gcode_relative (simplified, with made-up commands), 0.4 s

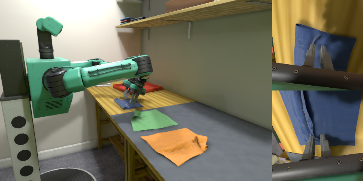R 563 -56 36, -40 5 -91, 90 -12 -41, 13. L 584 93 38, -41 5 -91, 90 -12 -41, 13. Base. Camera -46 -1173 443, 48 84 -25, 87 -50 0

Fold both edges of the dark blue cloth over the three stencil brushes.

T1 G91 G1 X1.0 Y0.2 Z2.1 A-0.2 B-0.4 C0.0 S13.3
T2 G91 G1 X1.0 Y-0.1 Z1.8 A-0.3 B-0.4 C0.0 S13.0
